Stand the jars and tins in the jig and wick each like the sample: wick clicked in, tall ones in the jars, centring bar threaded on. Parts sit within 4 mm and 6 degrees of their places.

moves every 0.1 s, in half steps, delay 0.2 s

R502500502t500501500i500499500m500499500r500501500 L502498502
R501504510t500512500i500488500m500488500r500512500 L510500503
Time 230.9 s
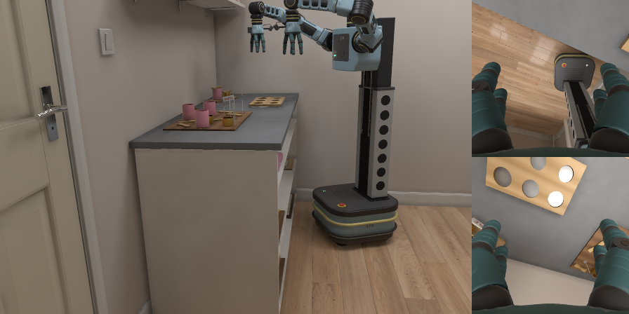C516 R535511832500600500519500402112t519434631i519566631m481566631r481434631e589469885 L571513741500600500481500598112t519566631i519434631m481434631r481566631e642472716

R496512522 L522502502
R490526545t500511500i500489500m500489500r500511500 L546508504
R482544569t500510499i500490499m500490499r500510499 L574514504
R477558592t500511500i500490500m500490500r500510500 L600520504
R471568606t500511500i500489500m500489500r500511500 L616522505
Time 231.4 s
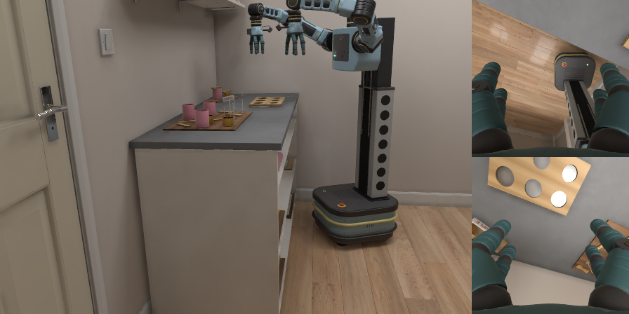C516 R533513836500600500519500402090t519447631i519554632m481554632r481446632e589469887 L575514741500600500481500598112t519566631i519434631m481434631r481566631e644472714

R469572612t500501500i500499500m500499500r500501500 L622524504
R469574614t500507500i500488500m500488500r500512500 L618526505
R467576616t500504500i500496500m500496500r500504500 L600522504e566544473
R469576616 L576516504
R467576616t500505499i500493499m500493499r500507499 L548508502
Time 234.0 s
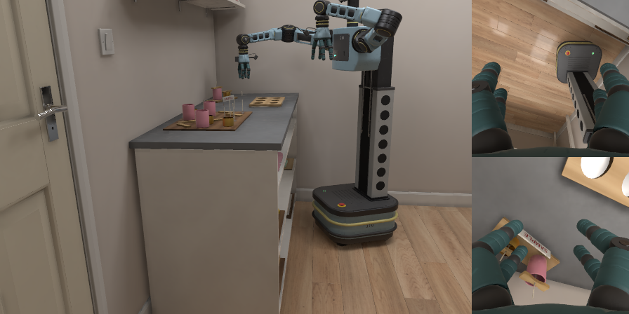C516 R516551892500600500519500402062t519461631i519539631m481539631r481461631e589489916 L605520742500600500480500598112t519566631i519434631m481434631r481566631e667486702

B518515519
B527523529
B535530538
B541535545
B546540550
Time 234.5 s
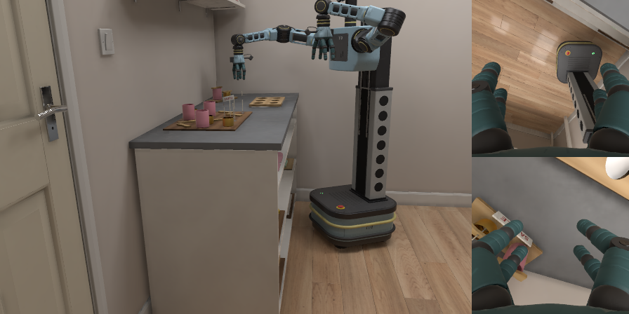C516 R508551878500600499524499403062t519461631i519539631m481539631r481461631e579489904 L605520733500600499476501597112t519566631i519434631m481434631r481566631e668486696

B550543554
B552545556
B552545557
B550544555
R506496500 B547541552
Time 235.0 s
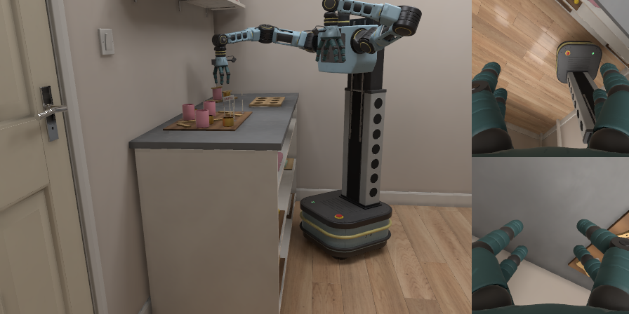C516 R481551814500600500543500410062t519461631i519539631m481539631r481461631e549489860 L605520691500600500457500590112t519566631i519434631m481434631r481566631e674486670

B542537546
B536531539
B529524531
B521517522
B511509512
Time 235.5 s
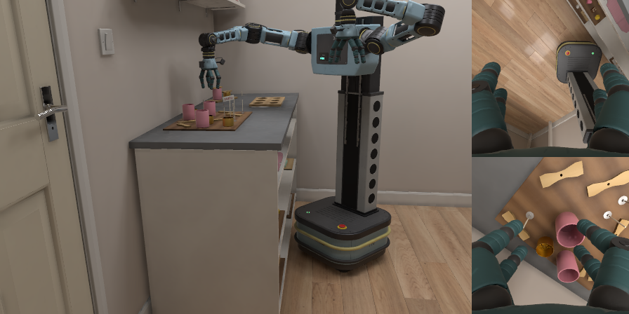C516 R471551760500600501557500418062t519461631i519539631m481539631r481461631e528488812 L612520658500600500443500582112t519566631i519434631m481434631r481566631e685486647

hold
hold
hold
hold
hold
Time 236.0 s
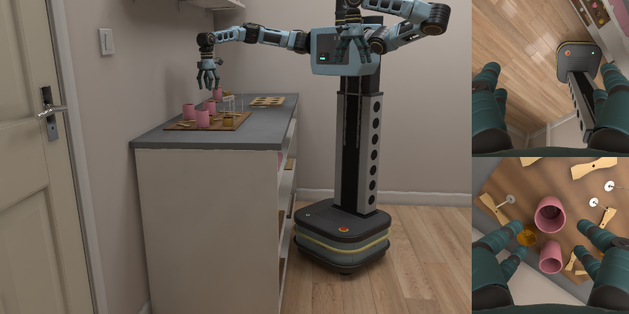C516 R469550747500600500560500420062t519461631i519539631m481539631r481461631e524489800 L615520651500600500440500580112t519566631i519434631m481434631r481566631e688486642

hold
hold
hold
hold
hold
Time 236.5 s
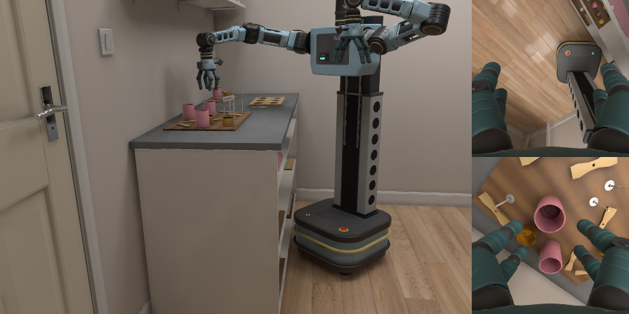C516 R469551747500600500560500420062t519461631i519539631m481539631r481461631e524489800 L615520651500600500440500580112t519566631i519434631m481434631r481566631e688486642

hold
R502510500
R502522502
R502548502
R502570502
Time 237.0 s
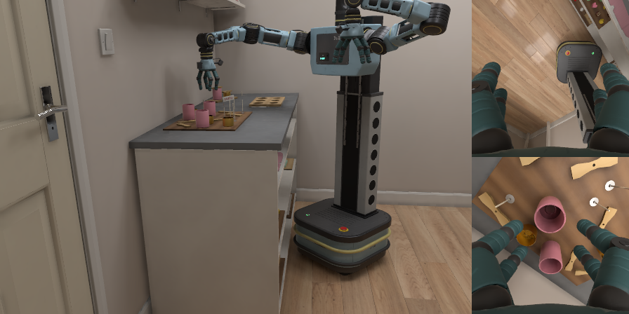C516 R469552747500600500560500420062t519461631i519539631m481539631r481461631e524489800 L615520651500600500440500580112t519566631i519434631m481434631r481566631e688486642

R502588502
R502590502
R504576502
R504554502
R504528502
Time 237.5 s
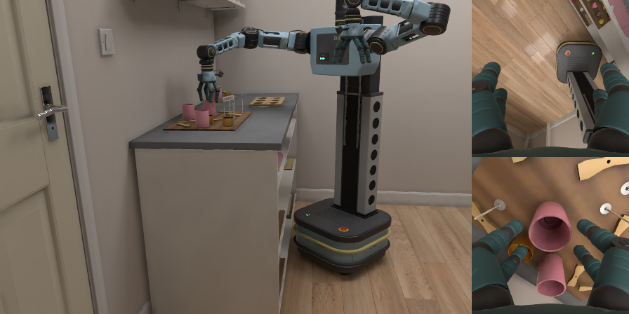C516 R469565747500600500560500420062t519461631i519539631m481539631r481461631e523494799 L615520651500600500440500580112t519566631i519434631m481434631r481566631e688486642

R502512502
hold
hold
R502498500
hold
Rt500505500i500495500m500495500r500505500
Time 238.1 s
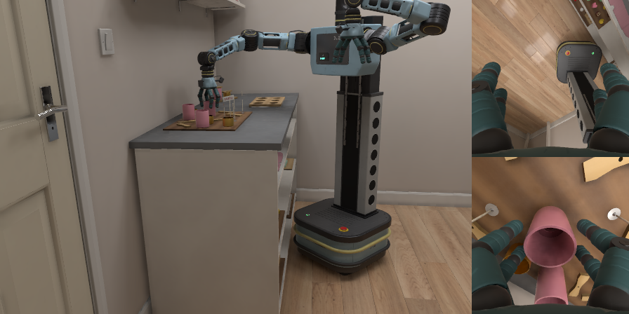C516 R469572747500600500560500420062t519461631i519539631m481539631r481461631e523498798 L615520651500600500440500580112t519566631i519434631m481434631r481566631e688486642

hold
Rt500505500i500495500m500495500r500505500
Rt500505500i500495500m500495500r500505500
Rt500505500i500495500m500495500r500505500
Rt500505500i500495500m500495500r500505500
Rt500501500i500495500m500495500r500505500
Rt500499500i500499500m500495500r500505500
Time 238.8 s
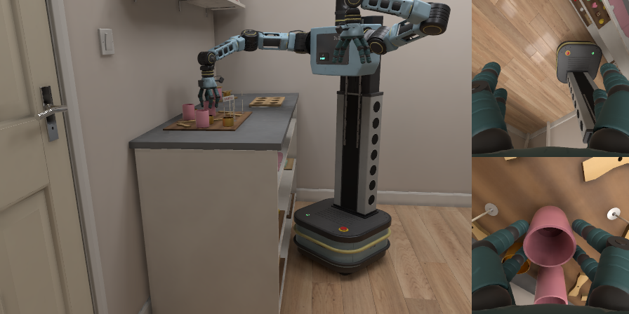C516 R469572747500600500560500420048t519468631i519532631m481532631r481468631e523498798 L615520651500600500440500580112t519566631i519434631m481434631r481566631e688486642

Rt500503499i500497499m500497499r500503499
Rt500508499i500490498m500491498r500509498
Rt500512498i500484496m500485496r500516496
Rt500512498i500482496m500483496r500517496
R502490502m500483496
R502478502
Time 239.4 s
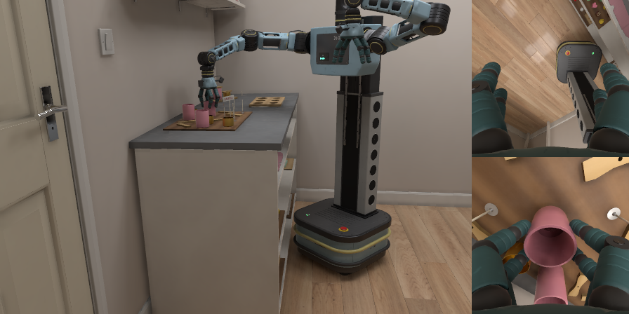C516 R469572747500600500560500420042t519471631i519529631m481529631r481472631e523498798 L615520651500600500440500580112t519566631i519434631m481434631r481566631e688486642

R502452502
R502420506
R503402518
R501398536
R501416564
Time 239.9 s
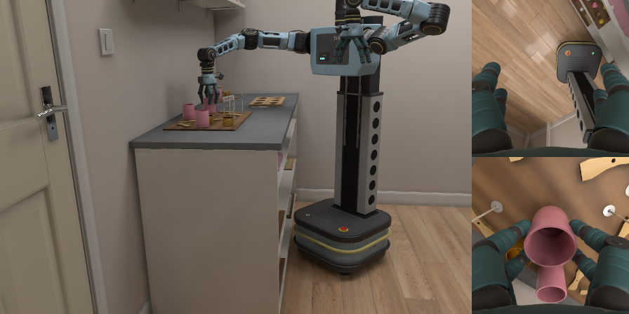C516 R469566747500600500560500420041t519471631i519529631m481529631r481472631e523495800 L615520651500600500440500580112t519566631i519434631m481434631r481566631e688486642

R499438594
R497464616
R495482632e523498588
R495494638
R497498638
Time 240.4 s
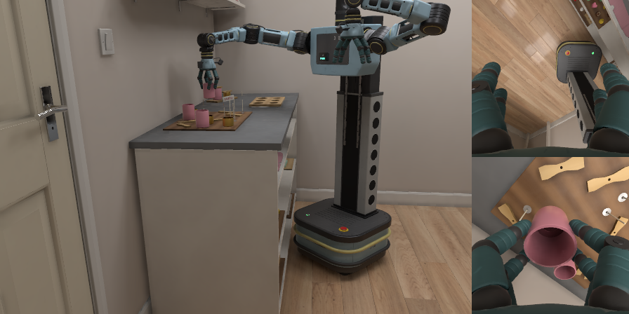C516 R469550760500600500560500420041t519471631i519529631m481529631r481472631e526489812 L615520651500600500440500580112t519566631i519434631m481434631r481566631e688486642

R497500636
R497498632
R499498614
R499498588
R502498556
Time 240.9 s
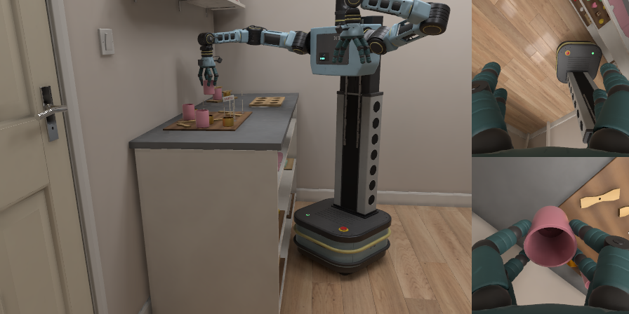C516 R467550788500600499560500420041t519471631i519529631m481529631r481472631e532492830 L615520651500600500440500580112t519566631i519434631m481434631r481566631e688486642

hold
hold
R502498502
R502498500
hold
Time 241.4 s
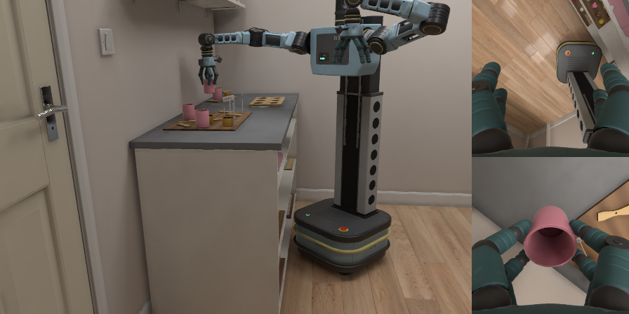C516 R466550800500600500560500420041t519471631i519529631m481529631r481472631e534494835 L615520651500600500440500580112t519566631i519434631m481434631r481566631e688486642

B500500499
B496502492
B490505479
B484509464
B478513450
B472517439
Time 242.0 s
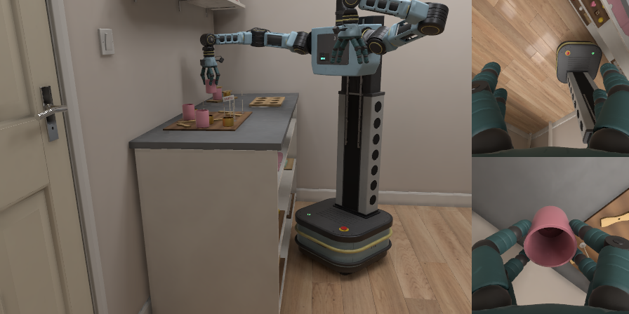C516 R470550807501600500557500418041t519471631i519529631m481529631r481472631e538494838 L612520652500600500443500582112t519566631i519434631m481434631r481566631e687486641

B469519431
B467520426
B467521424
B467520427
B470518433
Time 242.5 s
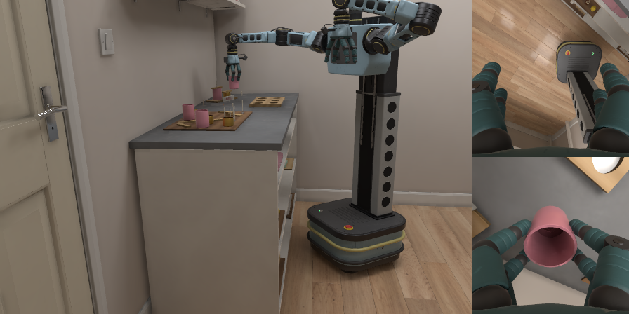C516 R504550847500600500536500407041t519471631i519529631m481529631r481472631e574494860 L606520663500600500464500593112t519566631i519434631m481434631r481566631e676486635

B474515441
B479513452
B485509467
B492505483
hold
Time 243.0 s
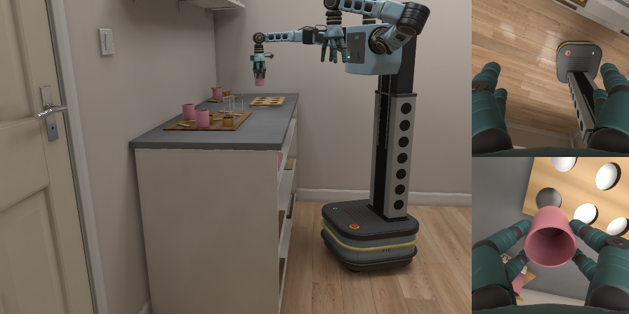C516 R541550874500600500516500401041t519471631i519529631m481529631r481472631e615494873 L602520673500600500484500599112t519566631i519434631m481434631r481566631e663486631

hold
hold
hold
hold
hold
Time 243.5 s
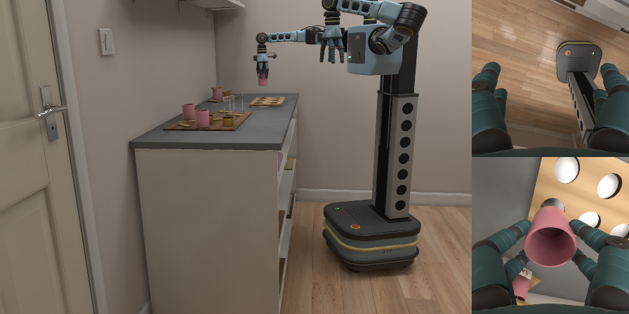C516 R544550876500600500514500401041t519471631i519529631m481529631r481472631e621494874 L601520674500600500486500599112t519566631i519434631m481434631r481566631e661486631

hold
hold
R500514496
R498534494
R497568490
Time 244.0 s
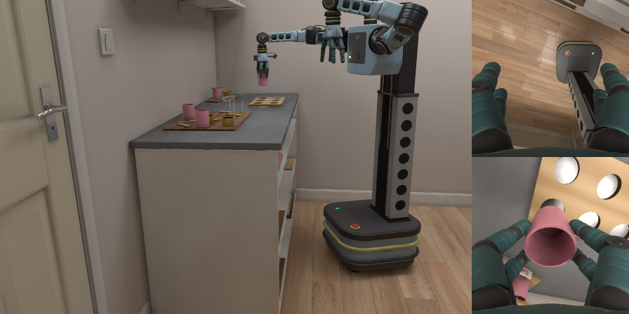C516 R544550876500600500514500401041t519471631i519529631m481529631r481472631e621494874 L602520674500600500486500599112t519566631i519434631m481434631r481566631e661486631

R495590490
R497590492
R498572496
R500542498
R502518498
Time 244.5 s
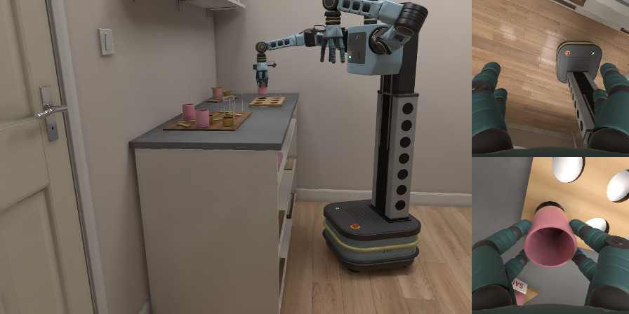C516 R543563875501600500514500401041t519471631i519529631m481529631r481472631e619497873 L602520674500600500486500599112t519566631i519434631m481434631r481566631e661486631

hold
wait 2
R502498500
R502500502
R504504502
R504508500
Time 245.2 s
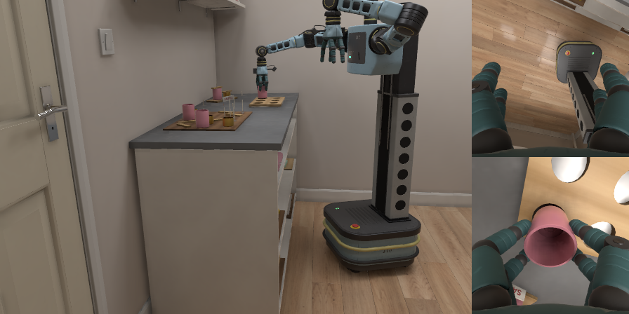C516 R543569874500600500514500401041t519471631i519529631m481529631r481472631e618498873 L602520674500600500486500599112t519566631i519434631m481434631r481566631e661486631

R502512500
R502516500
R502516500
R502514498
R502508498
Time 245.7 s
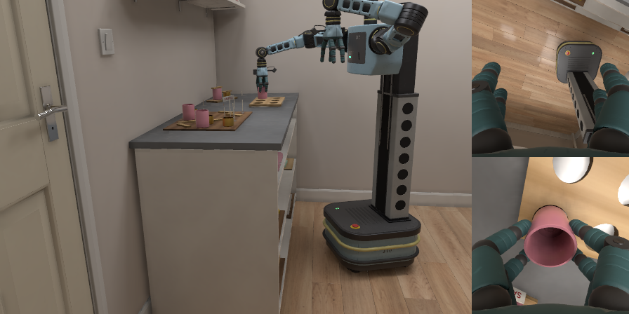C516 R543571875500600500514500401041t519471631i519529631m481529631r481472631e617499873 L602520674500600500486500599112t519566631i519434631m481434631r481566631e661486631

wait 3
Rt500505499i501492498m501491498r501508498
Rt500501500i500501500m500500501r500501500
Rt500498500i500502500m500502500r500498500
Rt500496500i500504500m500504500r500496500
Rt500490500i500509500m500509499r500489500
Rt500490500i500510500m500509500r500488500
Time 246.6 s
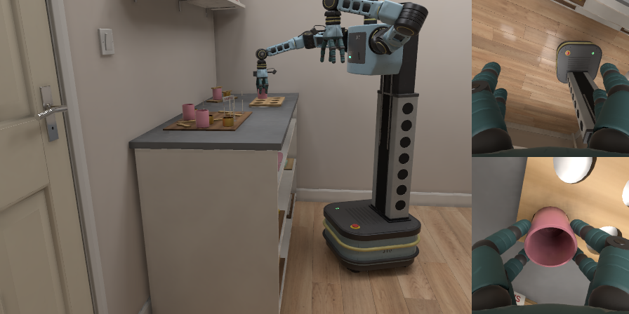C516 R543573875500600500514500401044t519470631i519531631m481530632r481471631e617499873 L602520674500600500486500599112t519566631i519434631m481434631r481566631e661486631

Rt500494500i500506500m500506500r500492500
Rr500497500
R502494500
R502486500
R502468498
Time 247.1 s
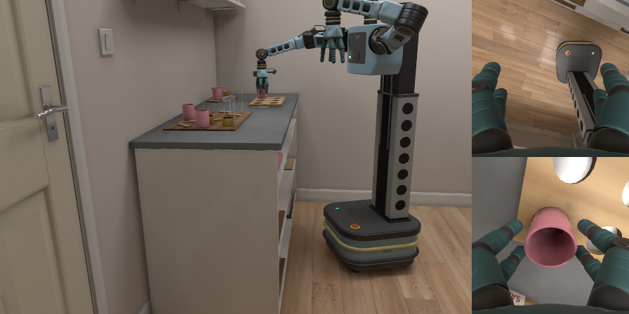C516 R543573875500600500514500401063t519460631i519539631m481539631r481460631e617499873 L602520674500600500486500599112t519566631i519434631m481434631r481566631e661486631

R502448498
R500428498
R498414500
R488414503
R472428504
